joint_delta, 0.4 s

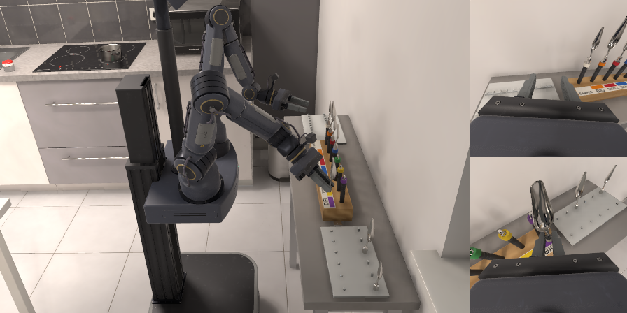R joints 25 16 36 130 -109 52 118, 475 -285 114, 68 -39 -62, -50 -87 -1, 13. L joints 33 10 13 146 -35 -52 171, 444 223 143, 95 -24 -22, -25 -97 0, 50. Torso joints 519. Base. Camera 288 -1411 916, -7 85 -52, 100 5 -5

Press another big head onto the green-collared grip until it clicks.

R350553555416640649455487 L500500500500499500501500 B500500500
